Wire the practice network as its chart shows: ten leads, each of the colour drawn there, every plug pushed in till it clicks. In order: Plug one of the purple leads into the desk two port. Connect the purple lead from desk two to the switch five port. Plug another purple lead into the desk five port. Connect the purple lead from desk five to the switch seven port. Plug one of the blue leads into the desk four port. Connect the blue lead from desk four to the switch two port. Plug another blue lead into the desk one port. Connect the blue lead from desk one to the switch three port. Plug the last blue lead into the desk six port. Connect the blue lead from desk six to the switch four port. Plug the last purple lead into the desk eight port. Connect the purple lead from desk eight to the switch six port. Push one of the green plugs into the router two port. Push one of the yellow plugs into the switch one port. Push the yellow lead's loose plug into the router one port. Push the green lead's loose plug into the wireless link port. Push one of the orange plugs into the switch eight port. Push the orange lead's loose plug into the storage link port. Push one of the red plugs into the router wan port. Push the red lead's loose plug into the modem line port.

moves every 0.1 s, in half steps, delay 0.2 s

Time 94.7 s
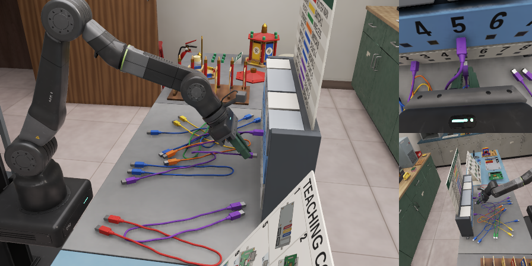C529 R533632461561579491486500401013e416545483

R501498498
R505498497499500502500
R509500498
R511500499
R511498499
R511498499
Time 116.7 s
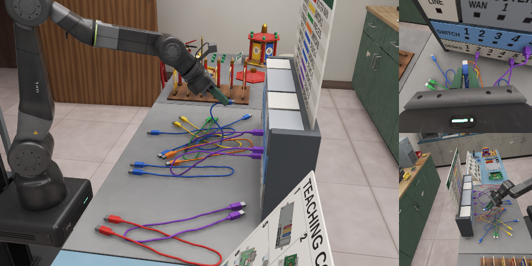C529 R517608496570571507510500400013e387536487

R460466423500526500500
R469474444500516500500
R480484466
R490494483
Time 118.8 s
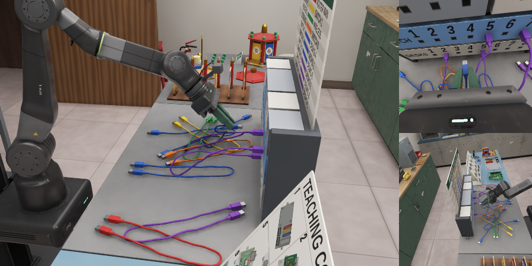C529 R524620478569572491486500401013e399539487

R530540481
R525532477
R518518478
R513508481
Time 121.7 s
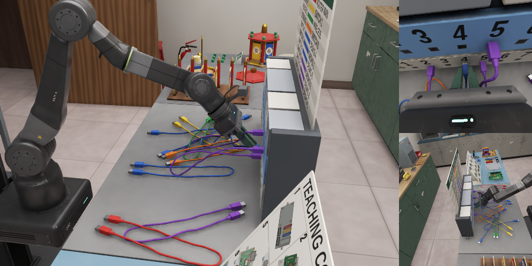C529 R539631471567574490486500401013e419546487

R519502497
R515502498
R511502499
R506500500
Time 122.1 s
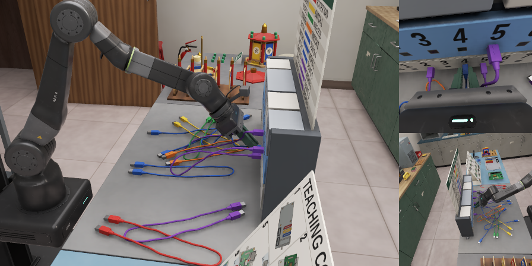C529 R540632471567574490486500401013e420546487

R500500500
R496500501501500498500
hold
hold
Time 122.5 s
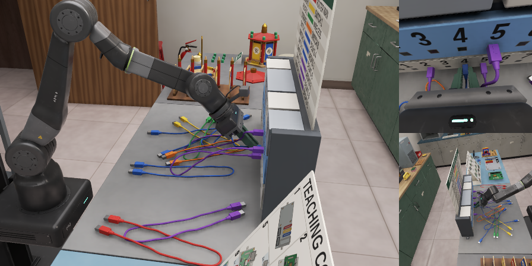C529 R540632471567573490486500401013e420546487

R496500501500500500514
hold
hold
hold
hold
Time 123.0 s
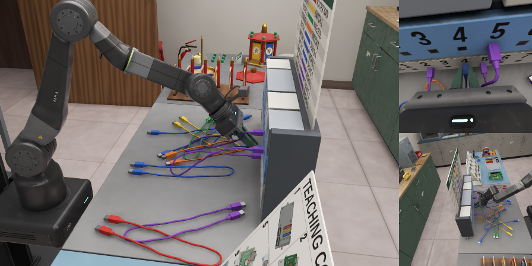C529 R540632471568573490486500401013e419546487

hold
R494492498
R484482500
R468466504
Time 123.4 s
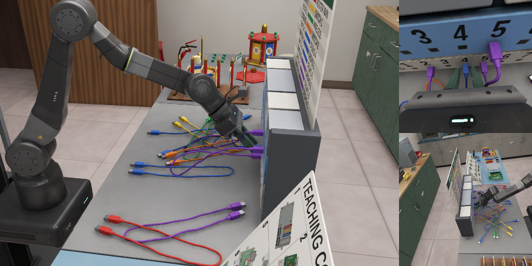C529 R539632471568573490486500401027e419546487

R450446508
R437430512
R432422523
R440428538500498500500
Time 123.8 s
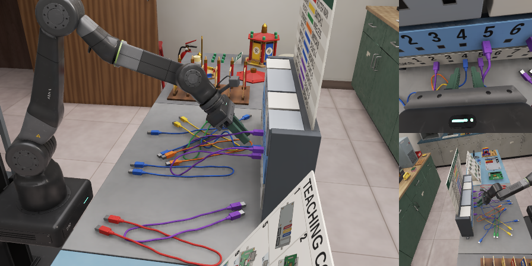C529 R532623472568573490486500401027e411542487

R458442559499494502500
R477464579499484502500
R502490596501472502500
R519512600501464504500
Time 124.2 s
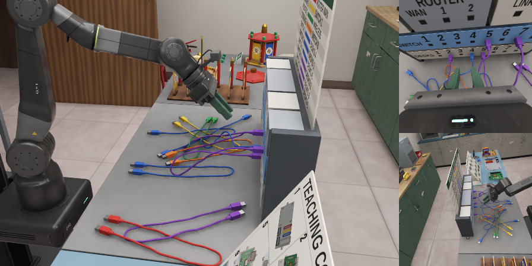C529 R520609485568573494491500400027e393537488

R530532599501460504500
R533540595499458504500
R533540594499458504500
R533536595499456504500
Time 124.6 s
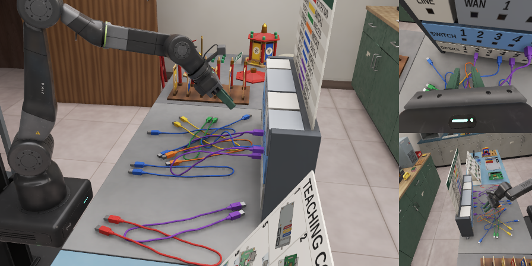C529 R525613503566575510516500401027e398539490

R532532597501456502500
R532532597499458502500
R532532597499458502500
R532538591499460504500
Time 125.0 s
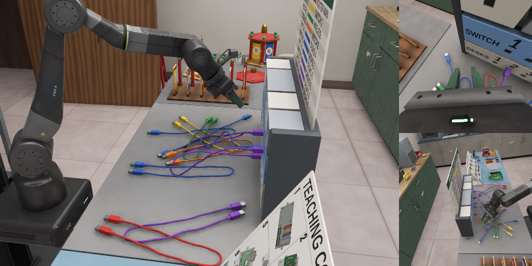C529 R533622527556577531549500413027e414544497

R527546579499470502500
R519552561500480500500
R508546531500490500500
R502532507
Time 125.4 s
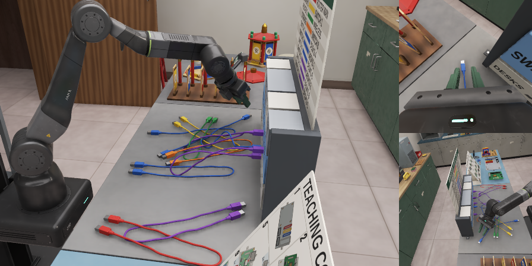C529 R539631543547578541566500425027e424551502

R498514499
hold
hold
hold
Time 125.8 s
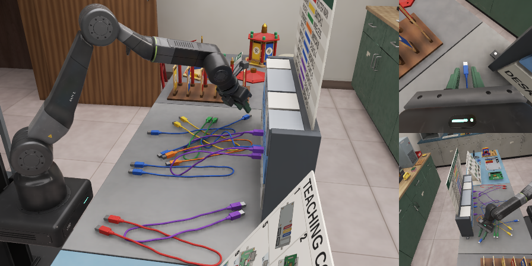C529 R540637546545578543569500427027e429554505

hold
hold
R497498495
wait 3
R503508503
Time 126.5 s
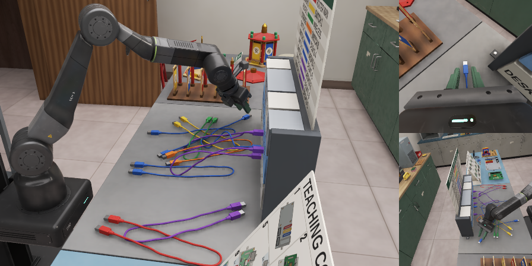C529 R540637545545578543568500427027e429554505

R507520506
R506530508500502500500
R505532505
R503526503
R500516500500500500473
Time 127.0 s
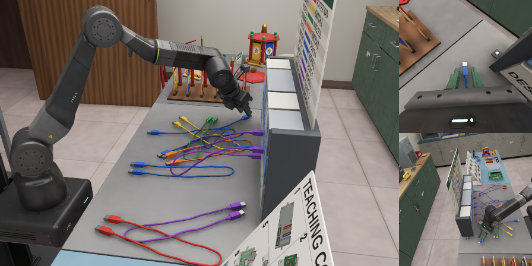C529 R541642547546578542568500427027e432556506

R498504499
hold
hold
R499500498
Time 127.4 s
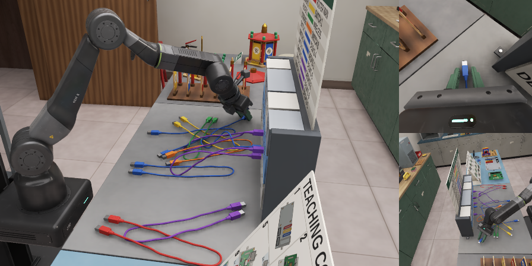C529 R542645547546578542568500426027e433557507

hold
R499496498
R495482495
R488462489
R480434474500504500500
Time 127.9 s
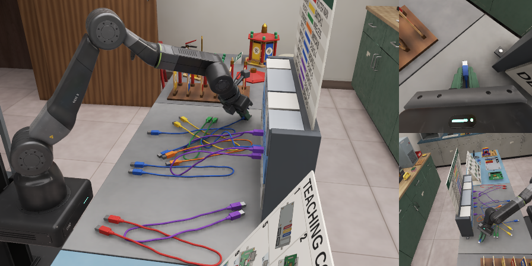C529 R542644547546578542568500427013e432556507

R474418456500510500500
R474414435500526500500
R472424418500542500500
R472434408500552500500
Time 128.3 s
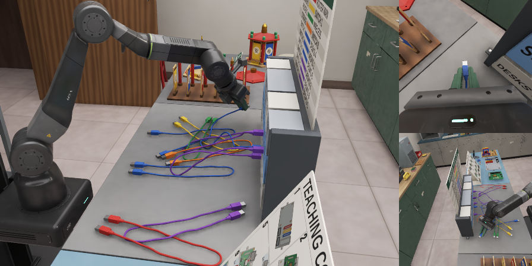C529 R537629538549578538561500421013e422549501

R474440402500556500500
R474444400500556500500
R477448399499556502500
R486456397498556501500
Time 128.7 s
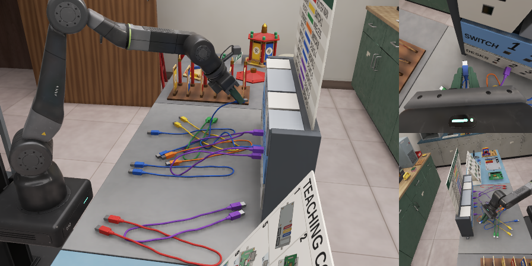C529 R532617520559578519530500405013e412544497

R498466398498552499500
R517490418500536500500
R534510441500522500500
R537522468
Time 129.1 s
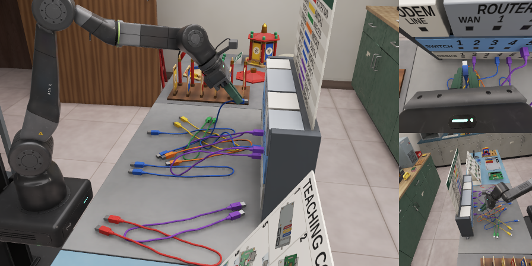C529 R530609499562579496493500400013e405541493

R530522487
R515512498
R504504499
hold
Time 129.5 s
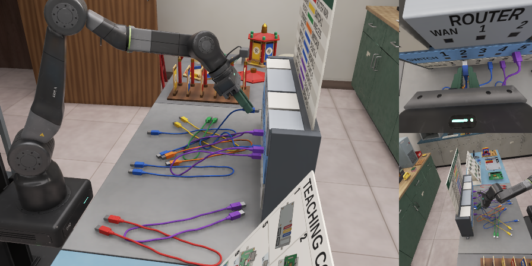C529 R538613493561579492486500401013e413543493

hold
hold
R498498499500502500500
R498498501
hold
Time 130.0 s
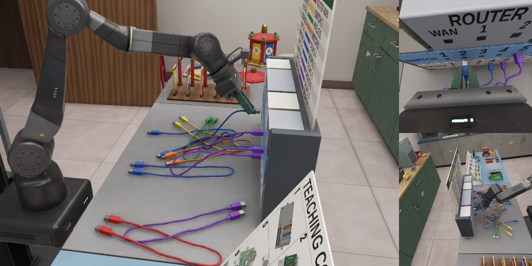C529 R538614493561579492486500401013e413544493

hold
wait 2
R502498499499498502500
R507498498
R511498497501500502500
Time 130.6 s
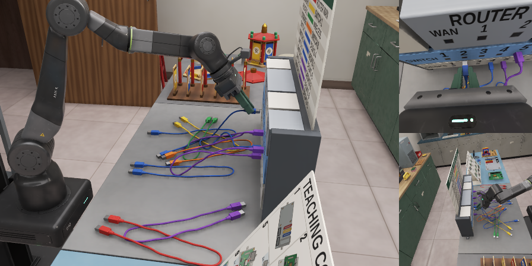C529 R538614494560579491486500401013e414544493

R509498496
R509498498
R509496498
R509498498
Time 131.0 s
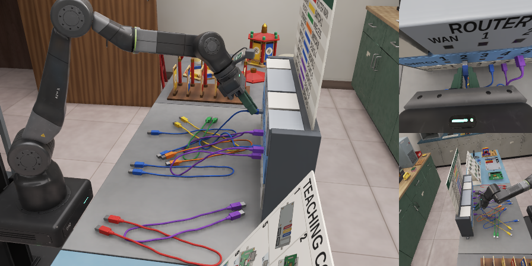C529 R541614493559580492486500401013e416545494

R511498497
R513498497
R513500497
R515500498
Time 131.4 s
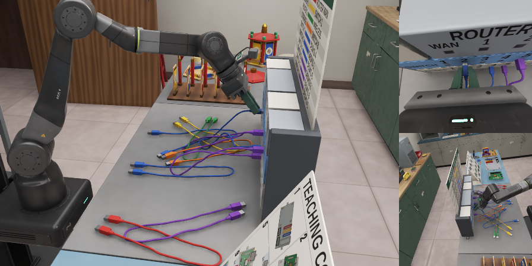C529 R542613493559580492486500401013e418546494

R516500496
R518500496
R518500496
R515500498
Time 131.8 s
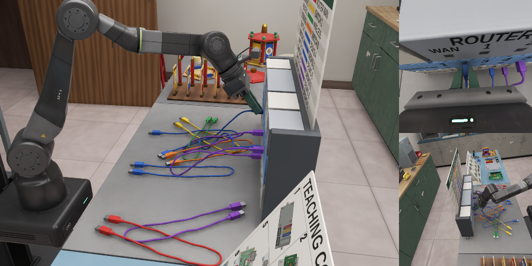C529 R544613493559581492486500401013e419547494

R511500499
R507500498
R501500498
R496500499
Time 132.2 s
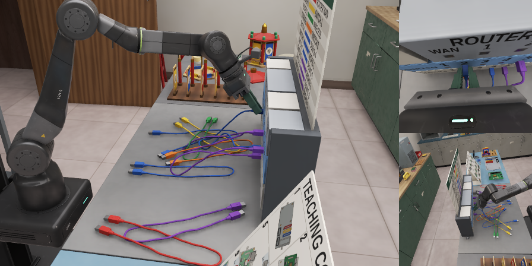C529 R544613493558581492486500401013e420547494

hold
R496498499
hold
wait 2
R496498499500500500514
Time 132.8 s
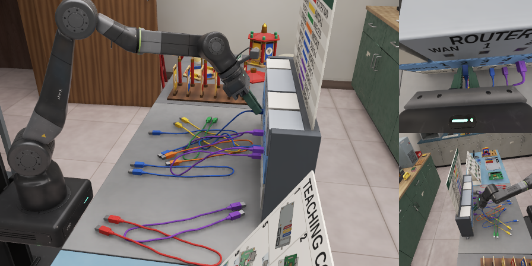C529 R544614493560580492486500401013e419546494

hold
hold
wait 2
R492490500
R481476501
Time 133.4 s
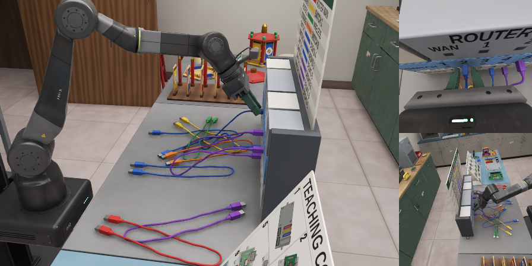C529 R543614493560580492486500401027e418546494

R459464508500492500500
R434460514500482500500
R425468518500464500500
R429486519499444502500
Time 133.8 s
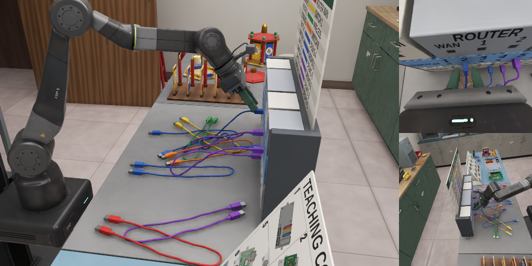C529 R537609494560580494490500400027e410542492

R440500515499434502500
R449504513499430502500
R451508514499430502500
R453508515499430502500
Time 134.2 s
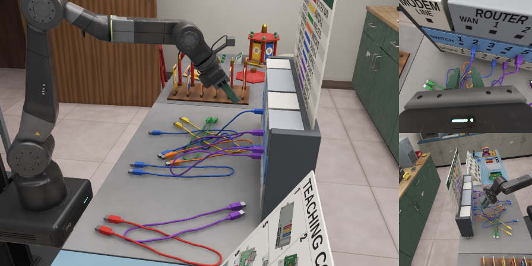C529 R523606498557580518530500405027e399539488

R453510515499430502500
R455510515499430502500
R455512515499430502500
R453510513498430501500
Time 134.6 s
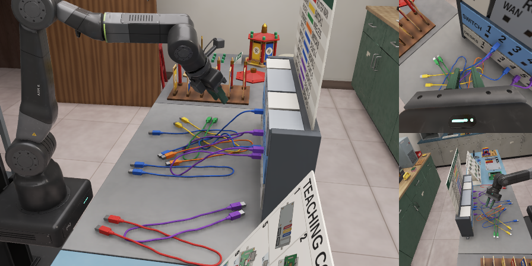C529 R515608500543581540569500427027e399538485

R453512513498430501500
R453512515498430501500
R453512515498430501500
R453510515498430499500
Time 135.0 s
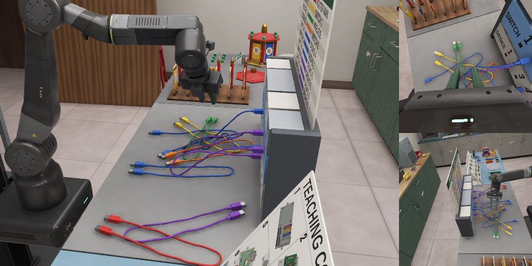C529 R505610503517582555596500470027e405540484

R453510515496430499500
R453510515496430499500
R453510515494432498500
R453510515494432498500
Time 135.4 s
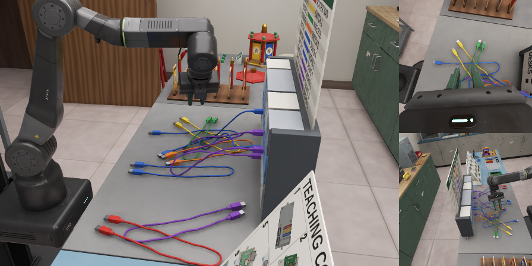C529 R494613507485583553596499528027e413543486

R453510515495432497500
R455510513495432495500
R453510513495432495500
R453510515495432495500
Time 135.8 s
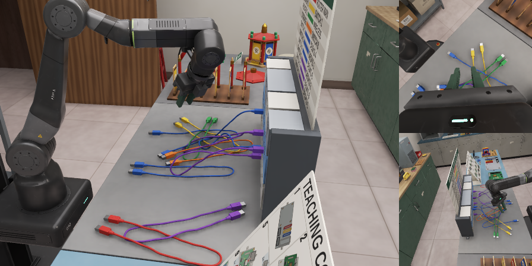C529 R484616510463585537570500571027e415544490

R450522516497432497500
R446536517500432500500
R445556514501442504500
R449574513502460509500
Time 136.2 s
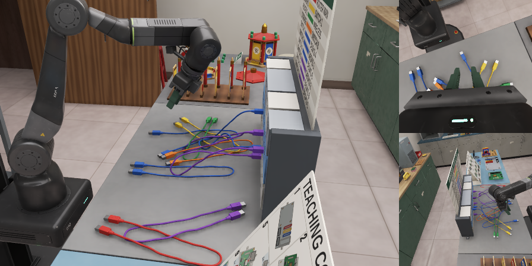C529 R474620513453587513527500596027e412544496

R464572511501478511500
R482556506
R494530500501498502500
hold
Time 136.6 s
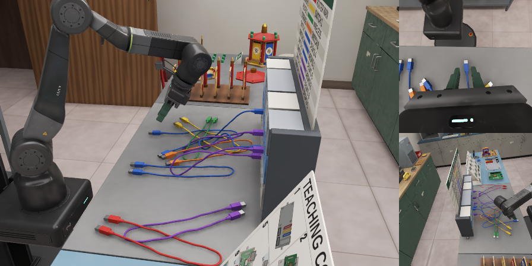C529 R466633516447585501502500600027e414545500

R499500498500502500500
hold
hold
R496506499
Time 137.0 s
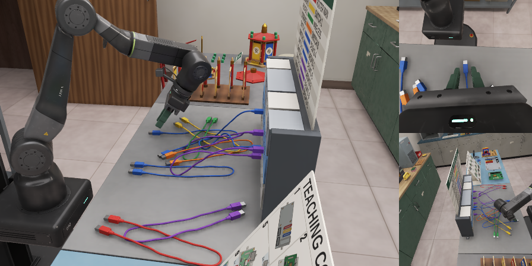C529 R465637516445584501501500600027e415546501

R490516499
R488526499499500502500
R488532499
R492530498
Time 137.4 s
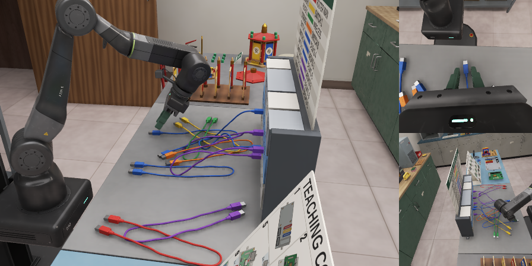C529 R464639516445584501501500600027e416546501

R494522498500500500473
hold
R498502499
hold
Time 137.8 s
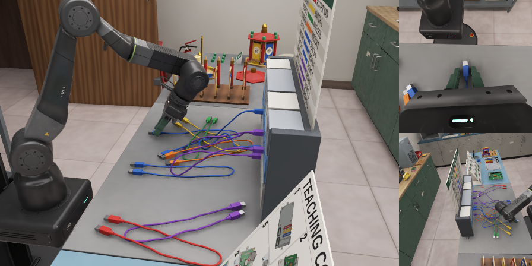C529 R463645516445583500501500600026e418547502

hold
R500488500
R501472502
R515458521500512500500
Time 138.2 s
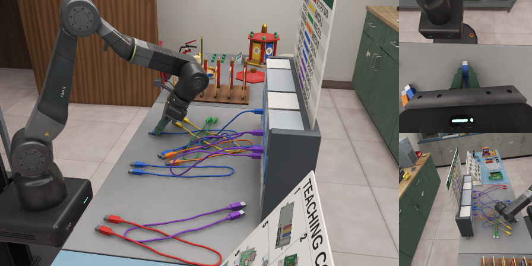C529 R463645516445583500501500600013e418547502

R532450544500526500500
R542458552500544500500
R543472550502558501500
R544480538502566499500
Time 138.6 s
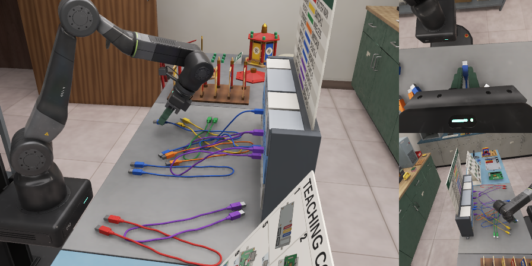C529 R469635524446583510519501598013e418547502

R546482529501568498500
R549482519501568498500
R550484513500566500500
R550486507500566500500
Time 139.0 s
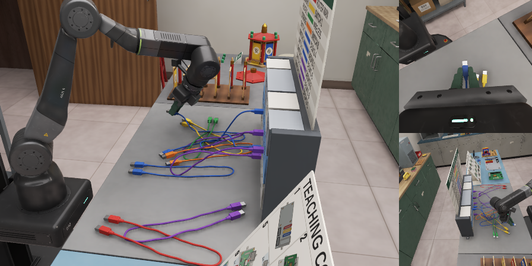C529 R479632531457584535564500577013e419547498

R551486503501568498500
R552486497501568498500
R552486493500568500500
R552486491500566500500
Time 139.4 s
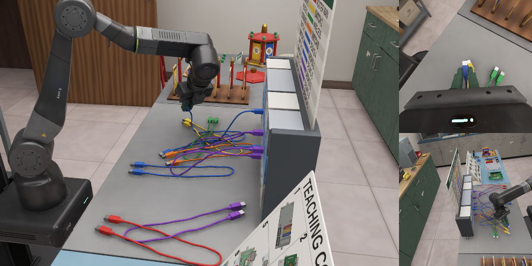C529 R491629532479583551593500537013e416545494

R551486488499566498500
R549486486499568498500
R548486482500568500500
R547486477500566500500
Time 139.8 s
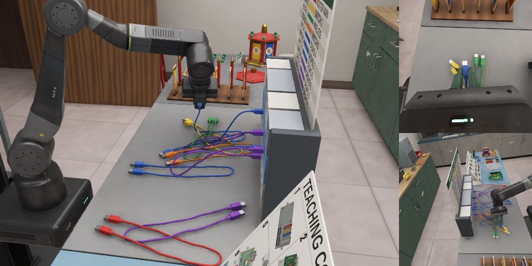C529 R501627530503584555600500495013e413543493

R546488473500566500500
R543486470500568500500
R538486465498568499500
R535488460498568499500
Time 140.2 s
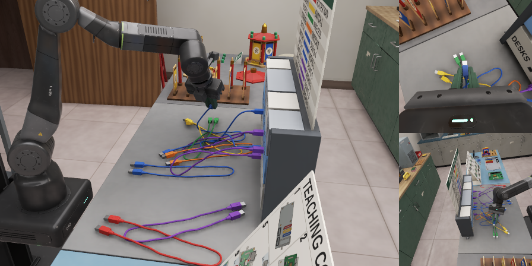C529 R511624525528584547585501448013e408542492

R532488457501568498500
R530492456501568498500
R532496457500568500500
R538504458500568500500
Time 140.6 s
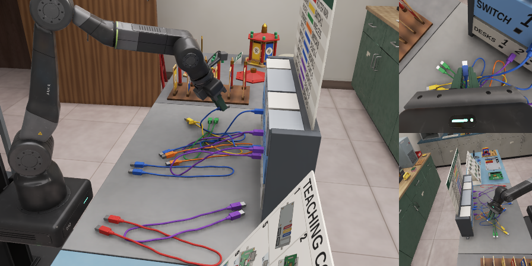C529 R519622516547584528550500413013e404540492

R546512460500568500500
R556526467500558500500
R567540472500546500500
R559542478500528500500
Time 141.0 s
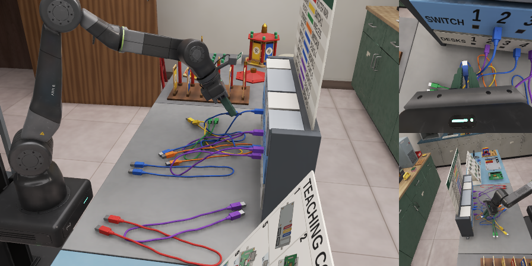C529 R530625507554584500499500400013e412544496

R540532488
R518514494499502498500
R504504499
hold
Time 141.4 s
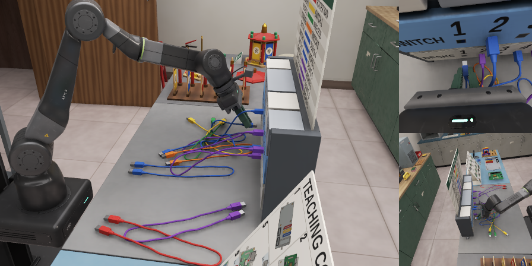C529 R539632504553584493486500401013e422548499

R498498499
hold
hold
hold
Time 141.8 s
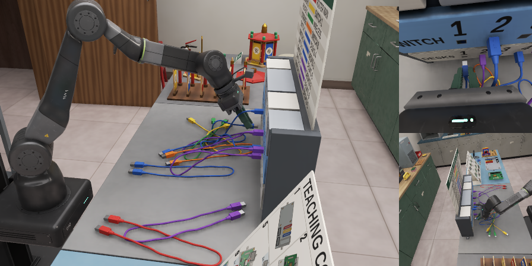C529 R539632505554584492486500401013e423549499

R499496498
hold
hold
hold
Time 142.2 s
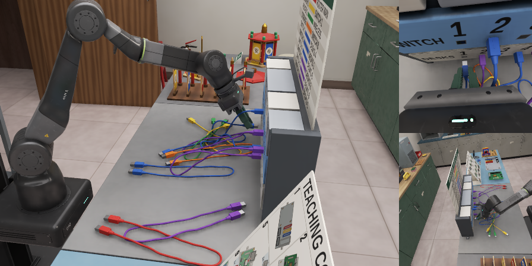C529 R539632504554584492486500401013e423549499

hold
R502500501
R506500500
R509500498
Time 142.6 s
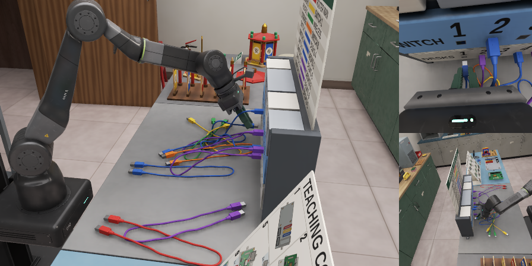C529 R540632504554584492486500401013e423549499

R509498496
R509498496
R509498496
R509498496
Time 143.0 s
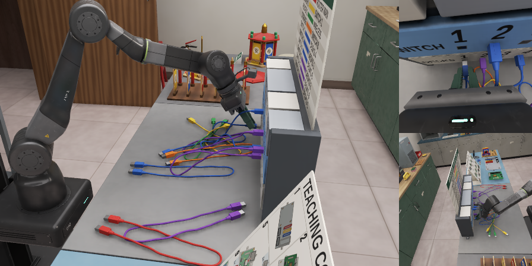C529 R542632504554584492486500401013e425550499

R511498497
R511498497
R511500497
R513500497
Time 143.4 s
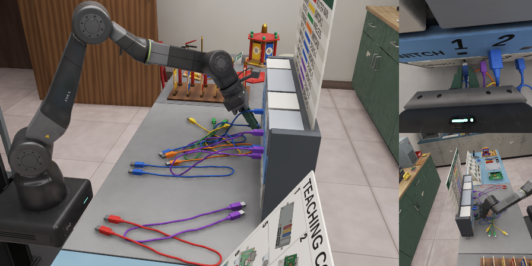C529 R544632504554584492486500401013e426551499

R515500498501500498500
R518500496
R518500496501500498500
R518502496
